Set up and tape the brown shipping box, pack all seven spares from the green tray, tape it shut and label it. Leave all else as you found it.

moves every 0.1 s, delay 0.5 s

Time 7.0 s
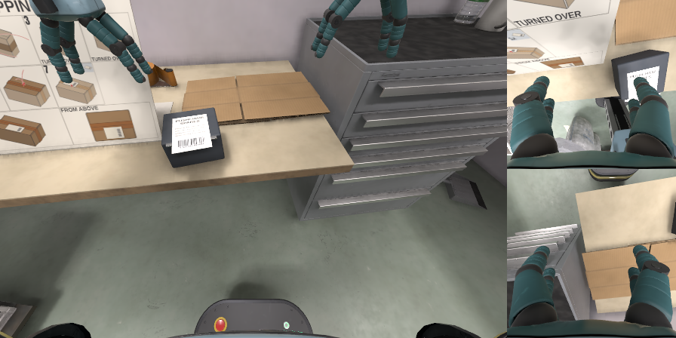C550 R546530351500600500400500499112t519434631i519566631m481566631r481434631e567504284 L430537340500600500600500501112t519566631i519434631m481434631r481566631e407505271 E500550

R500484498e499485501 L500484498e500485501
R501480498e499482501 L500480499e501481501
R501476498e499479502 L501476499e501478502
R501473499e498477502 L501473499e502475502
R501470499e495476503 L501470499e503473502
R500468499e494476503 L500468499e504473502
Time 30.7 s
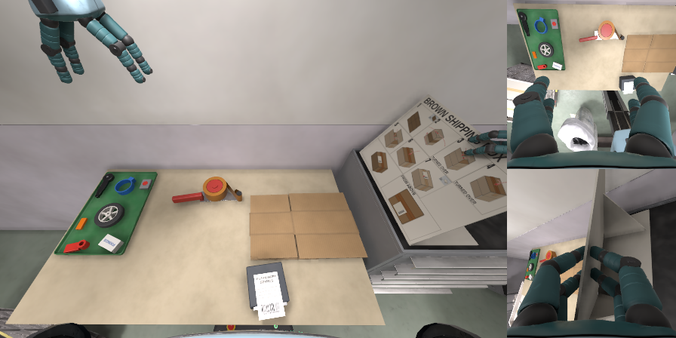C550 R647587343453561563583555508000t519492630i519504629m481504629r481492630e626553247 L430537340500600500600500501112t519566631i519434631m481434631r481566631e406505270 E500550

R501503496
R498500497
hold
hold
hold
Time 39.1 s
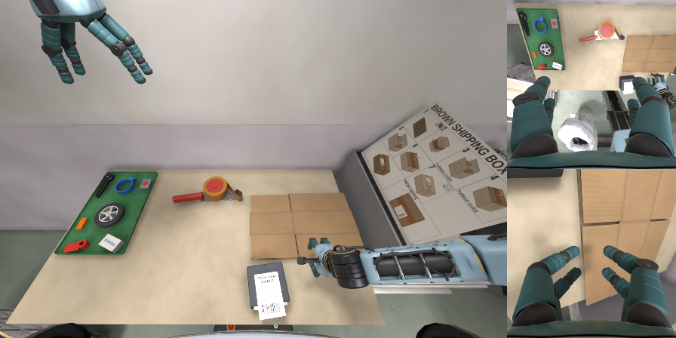C550 R552667297499593538497462593032t519476631i519524631m481524630r481476631e615572269 L431538340500600500600500502110t519563631i519437631m481437631r481563631e407505271 E500550

L540569483501475499500t500497500i500503500m500503500r500497500
L540570483501476499500t500500499e507517521
L540570483500476499500t500487499i500519498m500519498r500481498e512517524
L539570484500476499500t500500499i500500499m500500499r500500499
L539569484500476499500t500489499i500517498m500517498r500483498
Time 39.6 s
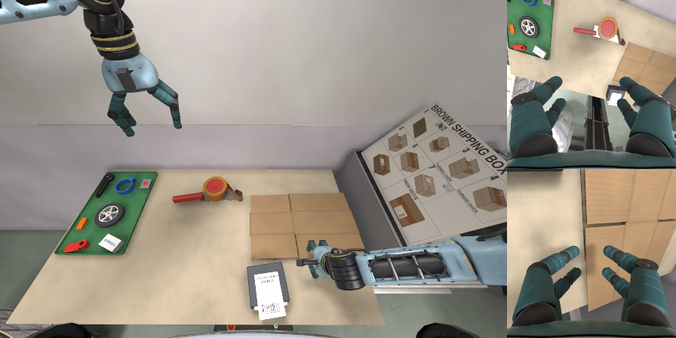C550 R552672297499593538497462593032t519476631i519524631m481524630r481476631e614575270 L446565335499600500594501533077t519546631i519452631m481453631r481548631e401511273 E500550

L539570484501476499500t500506500i500492500m500492500r500508500
L540570483501476499500e531526531
L540570483501476499500
L540570483501476498500
L539570484501476499500e540537526
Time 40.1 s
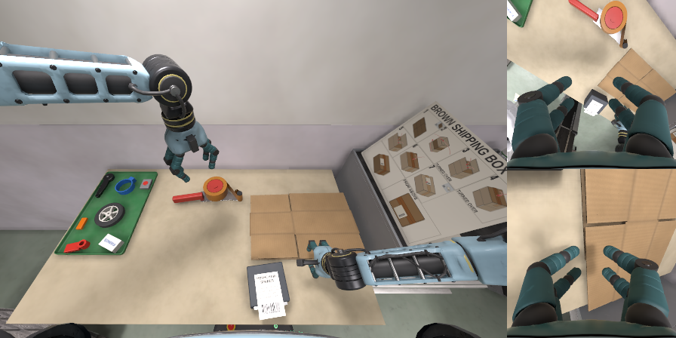C550 R552671297499593538497462593032t519476631i519524631m481524630r481476631e614575270 L463595329499600500577501564058t519538631i519464631m481464631r481536631e405518282 E500550

L539569484501476499500e541545523
L539569484501476499500
L539570484501476499500e540555513
Re500500500 L539570484501475499500e541560507
L539570484501475499500e537567500
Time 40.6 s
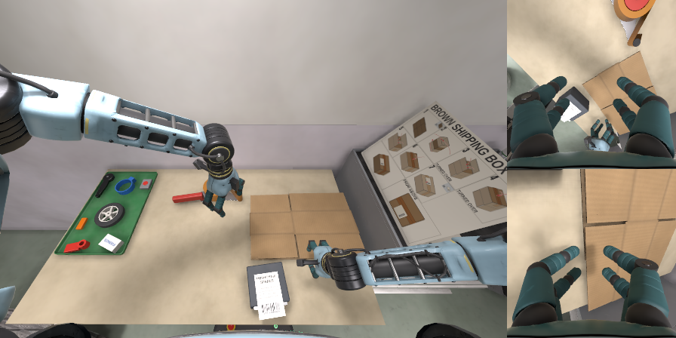C550 R552671297499593538497462593032t519476631i519524631m481524630r481476631e613575270 L480625322499600500549501587069t519543631i519458631m481458631r481542631e419528295 E500550

L537566484502477499500e535564493
L526546488502484499500e525545492
L513524493
hold
hold
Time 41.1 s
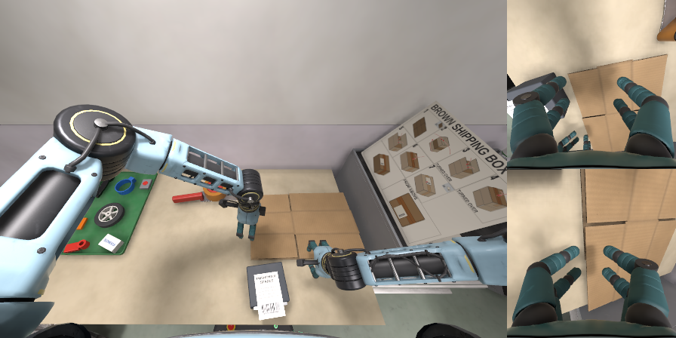C550 R552671297499593538497462593032t519476631i519524631m481524630r481476631e613575269 L497655316499600499515501599069t519543631i519457631m481457631r481543631e437549303 E500550

hold
hold
hold
hold
R500500500 L499499498
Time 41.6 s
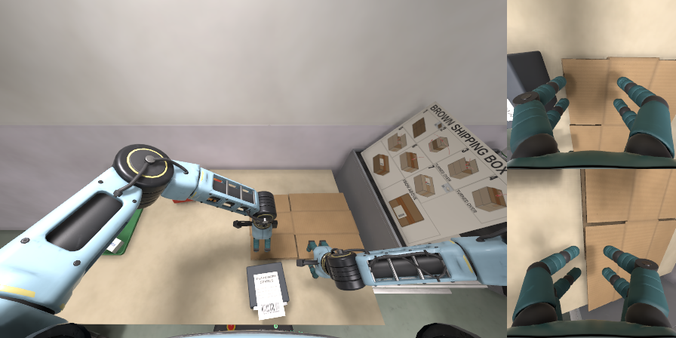C550 R552672297499593538497462593032t519476631i519524631m481524630r481476631e613575270 L505670313499600500497500600069t519543631i519457631m481457631r481543631e447567301 E500550

hold
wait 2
R499511503 L499514499
R499522507 L498527499e502528493
R499527509 L498534499e503533490
R499523510 L498530500
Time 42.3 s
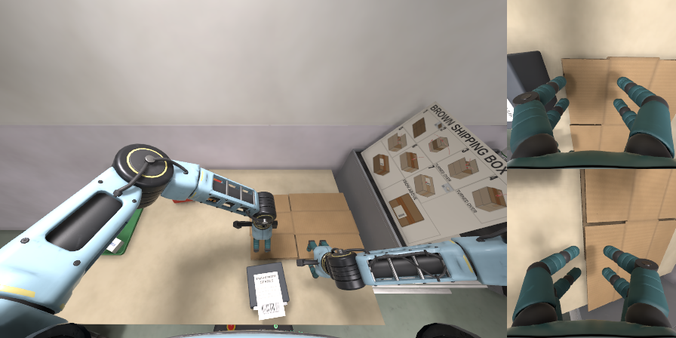C550 R552672297499593538497462593032t519476631i519524631m481524630r481476631e613575269 L505670313500600500497500600069t519543631i519457631m481457631r481543631e447567301 E500550

R498516507 L498523499
R499511506 L499516498
R499506505 L499509498
R500503505 L499505499500500500500
R499499504506500500500 Lm500499500
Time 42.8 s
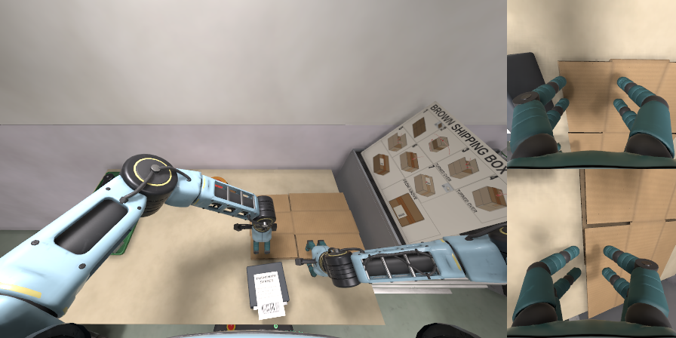C550 R552678299499593538497462593032t519476631i519524631m481524630r481476631e611578271 L505677313500600500497500600069t519543631i519457631m481457631r481543631e448573299 E500550

R500496503513500500500
R500494500520500500500e502511488
R500492499526500500500e500515487
R500491497529500501500t500504500i500496500m500496500r500506499
R499491497531500501500t500509497i500489497m500489497r500514496 Lm500499501
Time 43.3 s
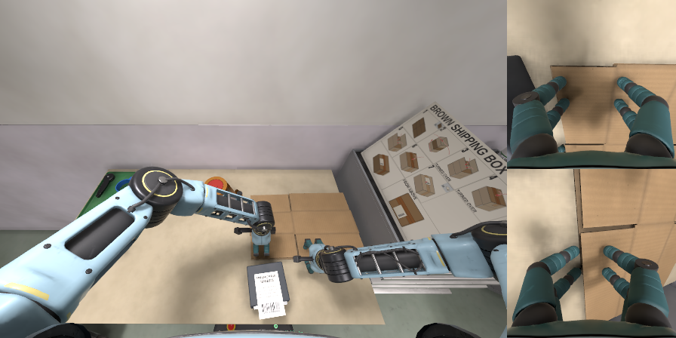C549 R552683303499593538497462593032t519476631i519524631m481524630r481476631e608580274 L505683314500600500497500600069t519543631i519457631m481458631r481543631e449578298 E500550

R499492497531500501500t500515496i500481494m500482494r500522493
R498493497530499501500
R498494499527499501500t500507499i500493498m500493498r500511497e485523493 Lm500498501r500499501
R497497501522500500500t500502501i500501502m500501502r500505500e484520497
R497499507515500500500t500499501i500505503m500505503r500501501 Lm500497501r500498501
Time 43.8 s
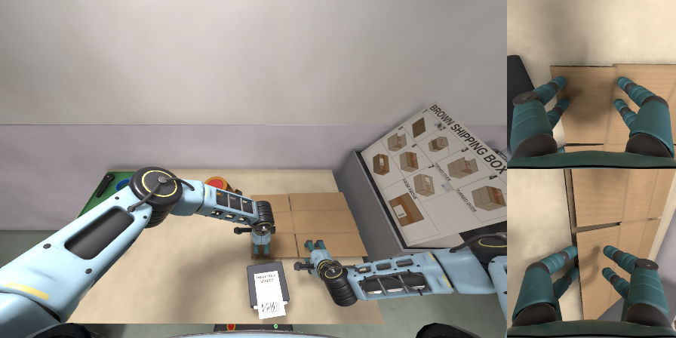C549 R553680303499578562497438578034t519474631i519524631m481523630r481473631e609585269 L505683314501600501497499600069t519543631i519457631m481458631r481543631e449578298 E500550

R498501512t500499501i500506503m500506503r500500501
R499502516t500499501i500506503m500505503r500500501
R499501517t500499501i500505502m500505502r500500501
R498500516i500504501r500500501 L498501498m500497500r500498501
R499498514501500500500m500503501r500501500 L498496498
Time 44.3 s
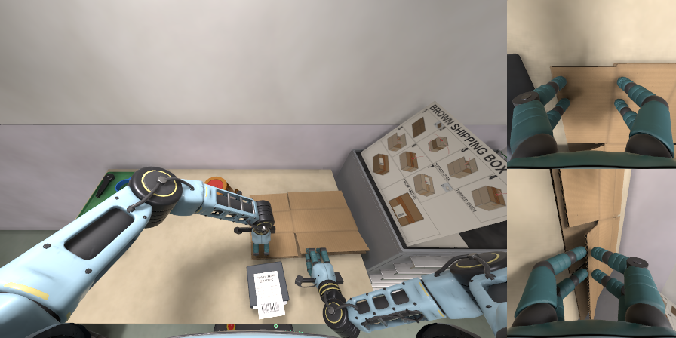C549 R552677303497547588499412547006t518485629i519508626m481508626r481486629e604595265 L505683314501600500496500600069t519543631i519457631m481458631r481544631e449578298 E500550

R499494510503500500500t500501499i500503500 L498485498m500496500r500497501
R499487505505500500500m500502500r500501499 L498472498m500498500
R499473502511500500500m500502500e504495501 L498454498m500501500r500496500
R499462501515500500500t500501500m500501500r500501499e505494501 L499443498r500500499
R499468500513500500500i500500501 L499455498
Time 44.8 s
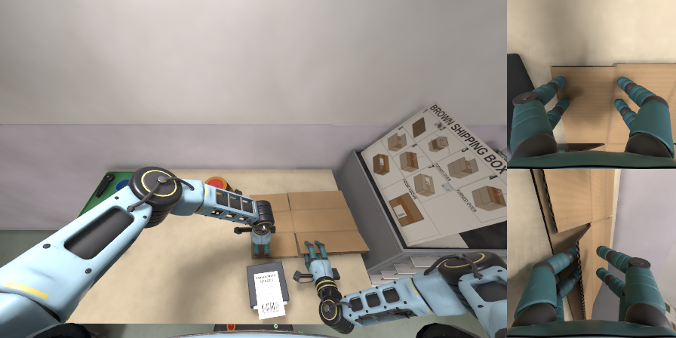C549 R552678308497541591499409541018t518481631i519515630m481515630r481481632e601597265 L505683314501600500496500600069t519543631i519457631m481458631r481544631e449578298 E500550

Rr500501500 L500475499
hold
R499498500
hold
R499499499
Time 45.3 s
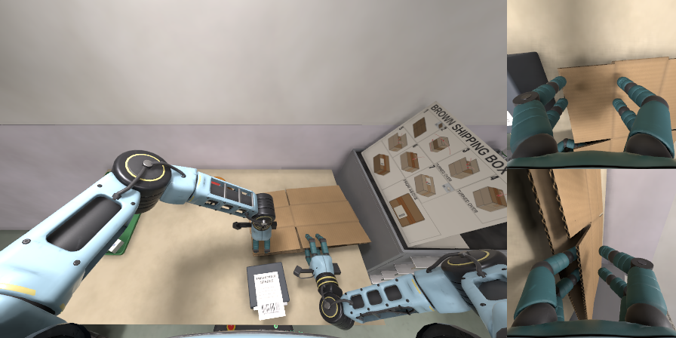C550 R552670311497531595499405531021t518481630i519518630m481518630r481482631e603595265 L505669313500600501497499600069t519543631i519457631m481456631r481541632e445568301 E500550

hold
Rt500513500r500508501
Rt500514500r500507501
Rr500508501
Rr500509499
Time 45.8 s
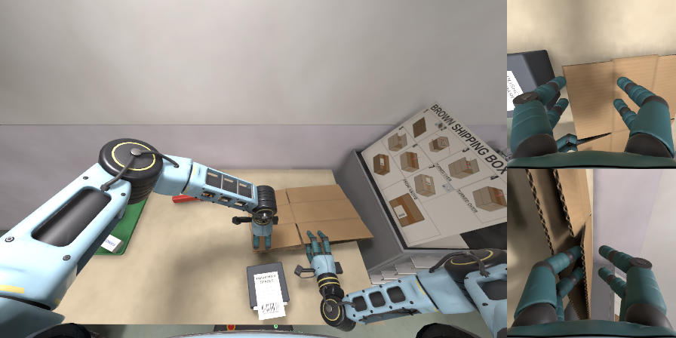C550 R552665311497525597499403525020t518481631i519518631m481518630r481482631e603594265 L505663313500600500497500600069t519543631i519457631m481456631r481543631e443564302 E500550

Rr500510498
Rr500503499
Rr500498500
Rr500493500
Rr500495500
hold
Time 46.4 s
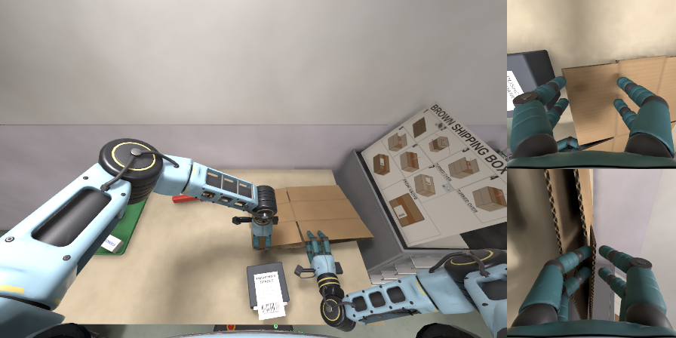C550 R552665311497525597499403525008t518494631i519518631m481518630r481492632e603595265 L505663313500600500497500600069t519543631i519457631m481456631r481543631e443564302 E500550

Rr500498500
Rr500499500
Rr500501501
Rr500502501
Rt501500500i500495500m500496501r500505500 Lt500506500i500493500m500495500r500506500
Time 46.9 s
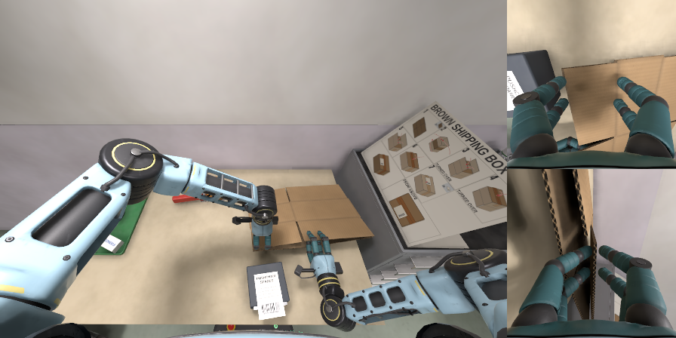C550 R552665311497525597499403525007t518494631i519518631m481518630r481490631e603595265 L505663313500600500497500600069t519543631i519457631m481456631r481543631e443564302 E500550

Rr500506500 Lt500518500i500482500m500483500r500518500
Ri500495500 Lt500521500i500478500m500478500r500523500
Rt499501500i500495500m500495500 Lt500516499
Ri500495500m500494500
Ri500495500m500494500r500501499 Lt500503500m500497499
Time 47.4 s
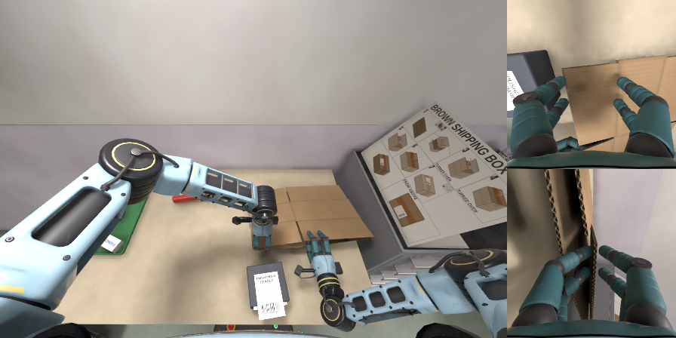C550 R552665311497525597499403525007t518494631i519518631m481518631r481491632e603595265 L505663313500600500497500600070t519543631i519457631m481456631r481543631e443564302 E500550

Rt500502499i500498499m500498499r500504498
Rt500513493i500483491m500483491r500521489
Rt500524485i500468479m500468479r500535475
Rt500529479i500460468m500460468r500541464
R499497499499500500500 L497496500500501500500
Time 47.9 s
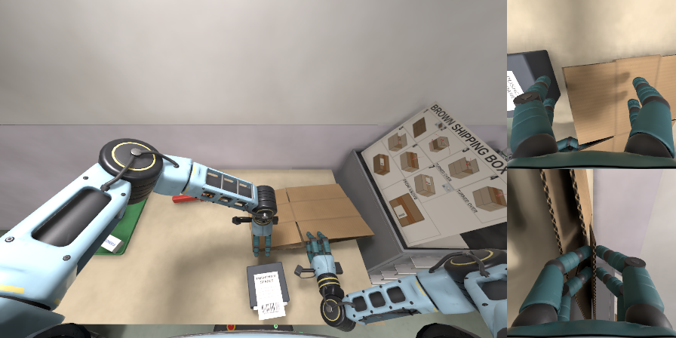C550 R552665311497525597499403525001t518494632i519511631m481512632r481494632e603595265 L505663313500600500497500600112t519565631i519435631m481434631r481566631e443564302 E500550

R499489496495500500500t500527481 L488479507499508499500
R499479493489500499500 L479460515499516498500
R499471491485500499500 L472446521499523498500
R499468492483500499500 L469442523498525498500
R499466496482500500500 L469443526498527498500
R499464500481500500500e523462494 L470446528497529498500
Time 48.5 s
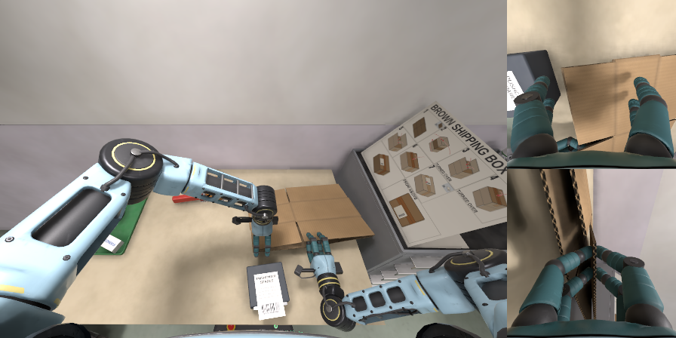C550 R552665311497525597499403525000t518496630i519509631m481510631r481497631e603594265 L505663313500600500497500600112t519566631i519434631m481434631r481567631e443564302 E500550

R499462505480500500500 L472449529497531498500
R499462508480500500500 L474450530497531498500
R499463510479500500500 L478451530497531498500
R499465512479500500500 L484451530498531498500
R498467515479500500500 L489454529498532498500
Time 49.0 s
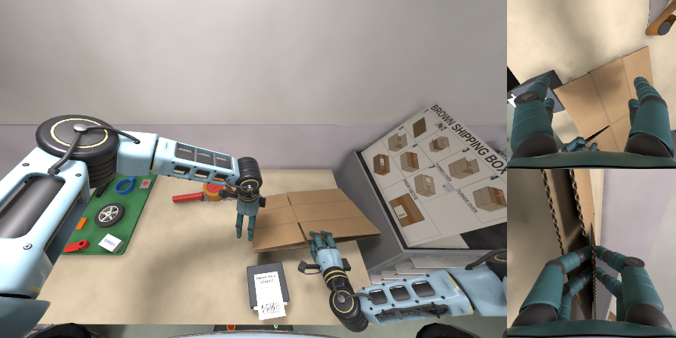C550 R552655308498545589498411545000t518496630i519509630m481510631r481497631e613583263 L495643322502600498528501596112t519566631i519434631m481434631r481567631e429552302 E500550

R498469518479500500500 L493459530498532498500
R498471523479500500500 L497469530497532498500
R499474527478500500500 L502477530498531497500
R499476534477501500500 L506485530498531497500
R498477540476501500500e481482538 L508490529498531497500
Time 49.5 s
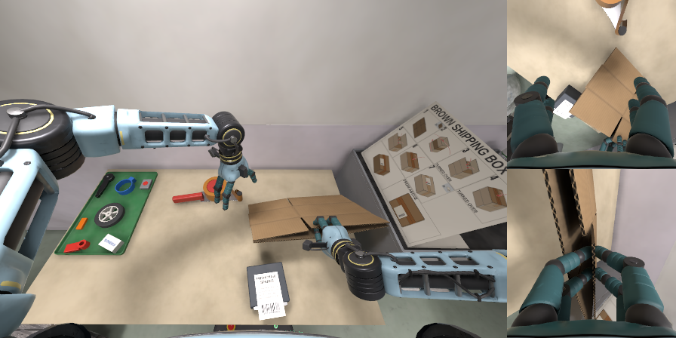C550 R553640312499571571498429571000t518496630i519509630m481510631r481497631e621568260 L485621335503600492568503574112t519566631i519434631m481434631r481566631e420545299 E500550

R498478547474501500500 L509495528499529498500
R498480553473501500500 L509498524499526498500
R497483559471501500500 L507500516500517499500
R496487559472501500500
R495491542480501501500
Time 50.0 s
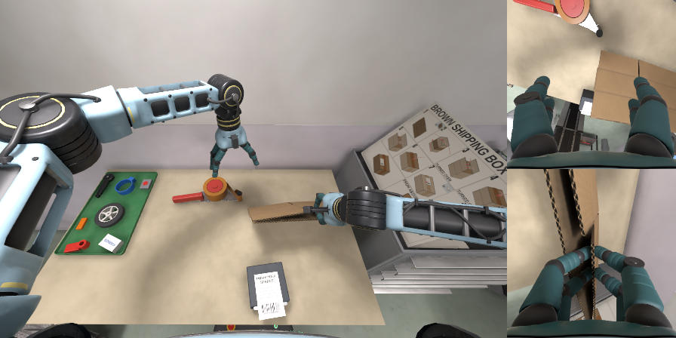C550 R552629322499589545497455589000t518496630i519509630m481510631r481497631e619559266 L484608348503599487594502534112t519566631i519434631m481434631r481567631e428544301 E500550

hold
R498498504497500501500
hold
hold
hold
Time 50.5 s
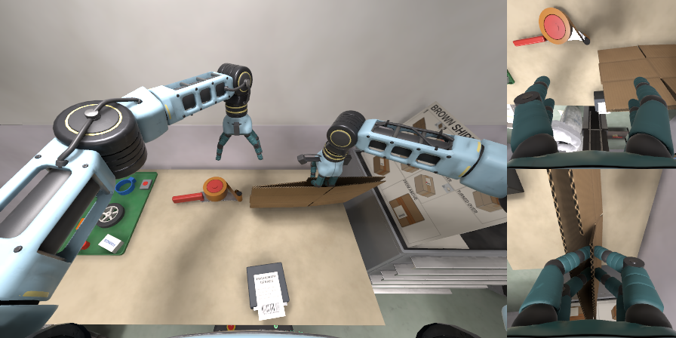C550 R552621344501600505498495600000t518496630i519509630m481509630r481497631e603555286 L487607357500599484600500502112t519566631i519434631m481434631r481567631e443547302 E500550

hold
hold
L498500498
L498500498
hold
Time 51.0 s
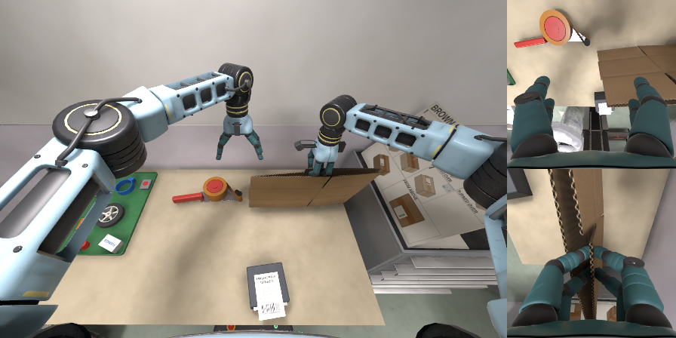C550 R551620349501600496498504600000t518496630i519509630m481509630r481497631e597555291 L487607357500599485600500502112t519566631i519434631m481434631r481566631e443547302 E500550

hold
hold
R499498496492501499500 L499517491
R499496493485501497500 L500534485
R499496493485501497500 L499548486
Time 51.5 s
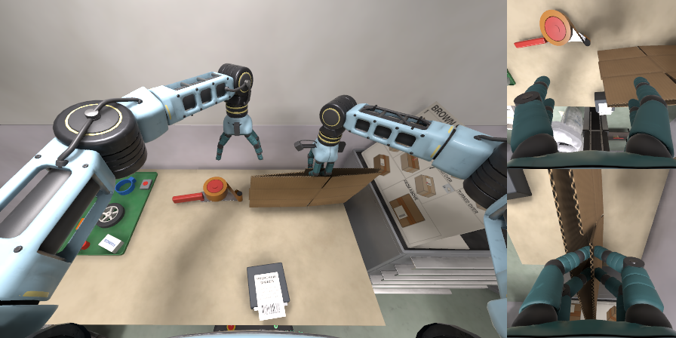C550 R551620349501600496498504600000t518496630i519509630m481509630r481497631e598555291 L487607357500599484600500502112t519566631i519434631m481434631r481567631e444547302 E500550

R498496495t501527482 L499552490
R499497497496500500500 L499548492
R499498498 L500540490
L500525483
R496499498500500499500 L499512475
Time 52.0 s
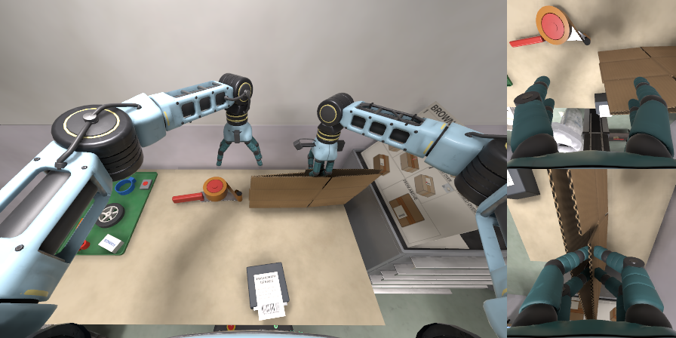C550 R551620348503599486499514599000t518496630i519508630m481509630r481497631e595555293 L487614355500599485600500502112t519566631i519434631m481434631r481567631e441549302 E500550

R492499498 L497503467e474490499
R488498498e491498504 L495499461500501499500e471487499
R483498499500501500500e488498507 L494498458e471488496
R478498499 L493498457e473491497
R471499500i500463470 L493499457499501500500e474494495
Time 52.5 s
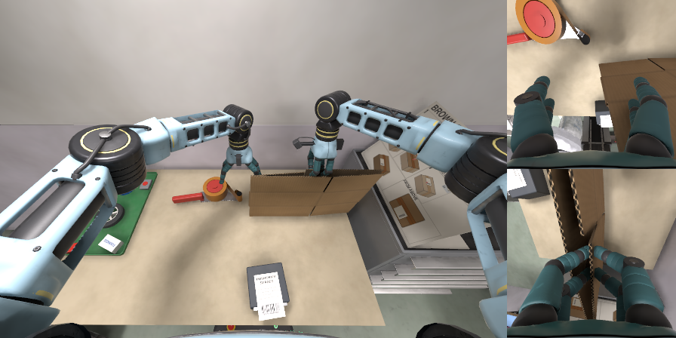C550 R551619347504598481499519598000t519496630i519508630m481509630r481497631e592555294 L487632350500599484600500502112t519566631i519434631m481434631r481566631e439558302 E500550

R465499500501502500500 L492499459
R460499500 L492500463500501500500
R458499500500503500500 L492500468501500499500
R458499499 L492501472504497497500
R458499499501503501500 L492501475506495495500
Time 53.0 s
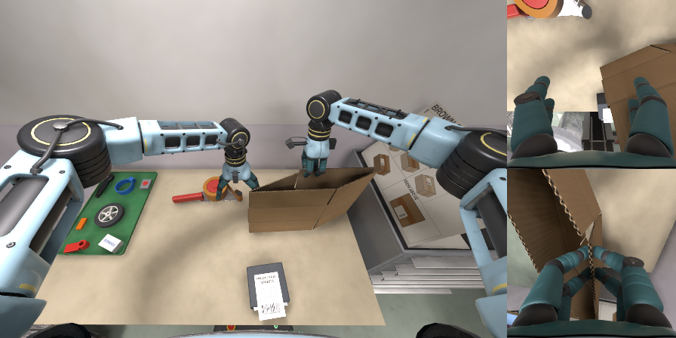C550 R545619347505598480499520598000t519495631i519508630m481510630r481497631e589554296 L486631334501599486600500501112t519566631i519434631m481434631r481566631e427552301 E500550

R458499499501503501500 L492502479508493494500r500502499
R458499499 L493501483508493494500
R458499499501503500500 L493502487507493494500r500504498
R458499499e460500504 L493502491507494493500
R459499500501503500500e457499503 L493503494507494493500r500506497
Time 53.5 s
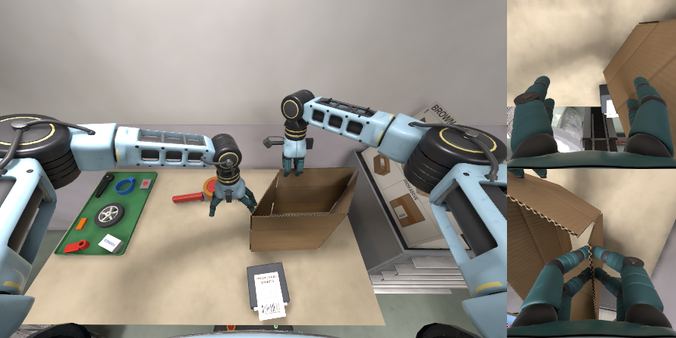C550 R528619347505598480501520598000t519495631i519508630m481510630r481497631e577555301 L483632320503599489600498503112t519566631i519434631m481434631r481564632e417550298 E500550

R459499500 L493503496507494493500r500507497
R459499499 L492503498507494493500
R459499499500502501500 L491503501507494493500r500505498
R459499499500502500500 L491502505505496495500r500501500
R461499499 L492501508r500498501
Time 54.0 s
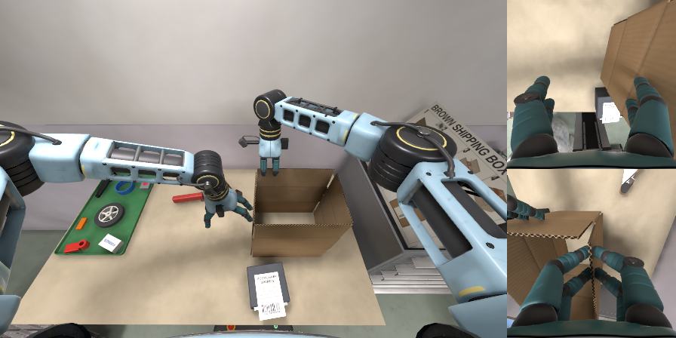C550 R510619348504598481504519598000t519495631i519508630m481510630r481497631e563557303 L480633315513599502598487512112t519566631i519434631m481434631r481563632e406549293 E500550

R473499498501502500500 L496500508501500499500t500504498
R486499497 Lt500505498
L501499501
Lt500505498r500499501
hold
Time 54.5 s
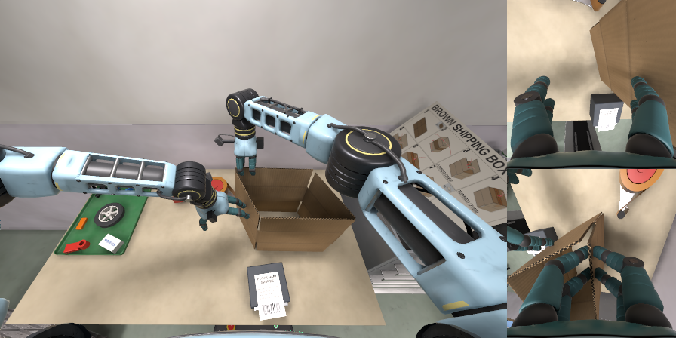C550 R492619348503598480506520598000t519495631i519508630m481510630r481497631e543557301 L476634316521597512596477519112t519563632i519434631m481434631r481569630e398550288 E500550

hold
R501497496500499500500 L487497493499500501500t500504498
R501496495500497500500t500528480i500463471r500540463 L475494487498500503500e483493485
R502495494500496500500 L466493485496501505500e480492481
R502496493500496500500 L464494487494502506500e484492483
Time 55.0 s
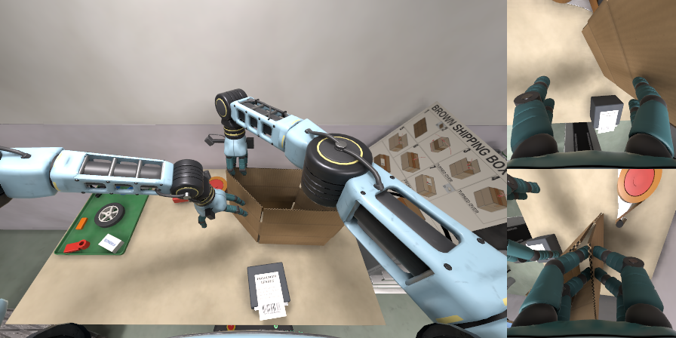C550 R487619348503598481507519598000t519495631i519508630m481510630r481497631e531558297 L475634318521597513595476518112t519565631i519434631m481434631r481567631e397551287 E500550

R503499494499497500500 L467496491492504507500
R503501495499497500500 L472498494492504507500t500499501
R503506496 L480504496494503505500
R502509497 L489509498496502503500t500498501
R502508497 L496508499t500498501
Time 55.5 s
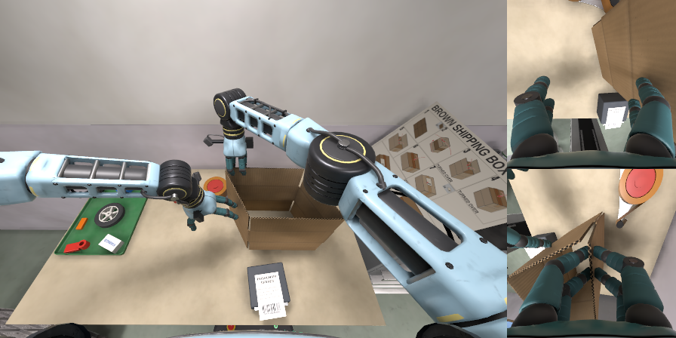C550 R486618348504598481503519598000t519495631i519508630m481510630r481497631e532557298 L467633314518598510596480518112t518569630i519434631m481434631r481566631e393549283 E500550

R502504497
hold
Lt500499500
hold
hold
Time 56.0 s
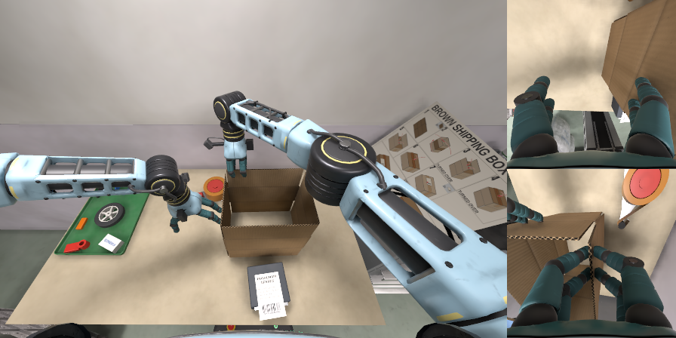C550 R487620347505598481500519598000t519495631i519508630m481510630r481497631e533558298 L457634312512599500598488515112t519568631i519434631m481434631r481566631e389548278 E500550

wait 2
L503499499
L504499499r500501499
L504499499r500501499
hold
Lr500503498
Lr500504498
hold
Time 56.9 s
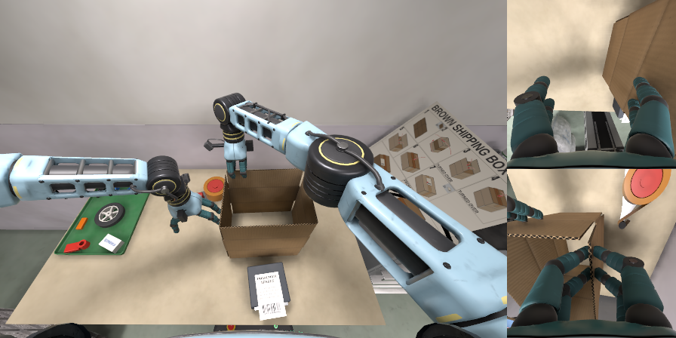C550 R487621347505598481500519598000t519495631i519508630m481510630r481497631e532559298 L457635312512599500598488515112t519566631i519434631m481434631r481565632e389548279 E500550

R502500498500500501500t500523485i500469478m500467477r500534472 Lr500504499
R502499498t500509496i500487494m500486494r500515492 Lr500504499
Rt500499500i500501500m500501500r500499500 Lr500504499
R502498498t500497500i500503500m500503500r500497500
R502498498t500496500i500504500m500505500r500496500
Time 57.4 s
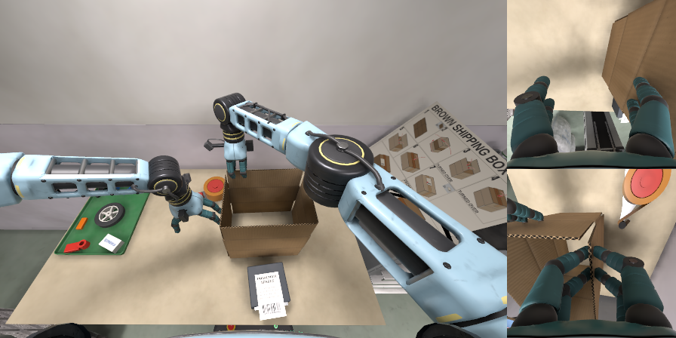C550 R487621347505598481500519598000t519495631i519508630m481510630r481497631e533559298 L457635312512599500598488515112t519566631i519434631m481434631r481564631e390548279 E500550

R502497497t500483499i500516500m500516500r500481499 L501498499
R502495497t500477499i500521500m500522500r500474499 L501495498
R502488497t500482500i500515500m500515500r500480499 L501477498r500501500
R502479498t500492500m500506500 L501455499
R502472497i500502500r500497500 L501439499r500499500
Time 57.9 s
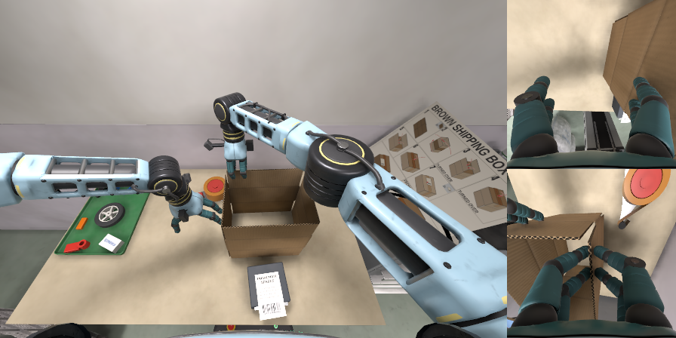C550 R487621347505598481499519598002t519492631i519511630m481512631r481494632e533559298 L457635312512599500598489515112t519566631i519434631m481434631r481567631e390548279 E500550

R504471497 L502434498500500501500
R515478493501500502500m500499500e533487511 L506449499500501501500e500480496
R530487489502500504500e562490515 L510469501501501502500r500499501
R543494484503501505500e578493513 L514486504501502502500
R557497480503501507500e589497504 L518494506501502503500
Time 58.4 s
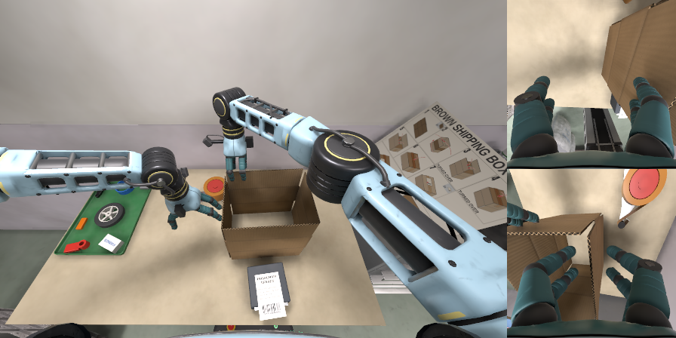C550 R487616347505598481500519598042t519471631i519529631m481530631r481471631e534557298 L457625312512599501598488515112t519566631i519434631m481434631r481568630e388546277 E500550

R569498474504501509500e599500492 L521497506502503503500
R576498470505501510500e604502478 L522498506503503503500
R580499468505501511500e599503465 L523499506503504503500
R581500468505501511500 L523499507503503503500
R581500469505500510500 L524499507503504503500
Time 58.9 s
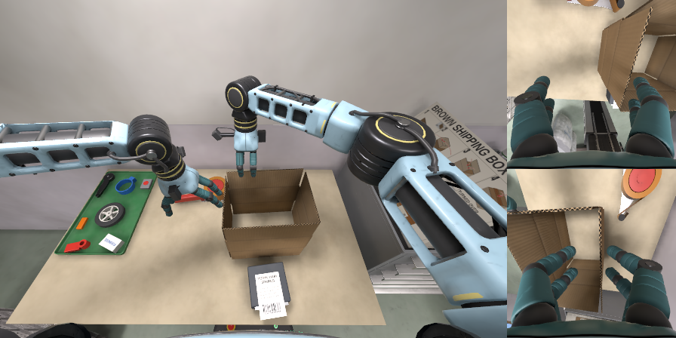C550 R496609344501599484499516599042t519471631i519529631m481529631r481471631e552552303 L460609313510599502599490514112t519566631i519434631m481434631r481567631e389539276 E500550

R580498470505500510500 L533500512504505504500
R578496471505500510500 L544501515506507505500
R558497478503501507500 L539501513505506505500
R533498487 L524500507
L507499502502501500500
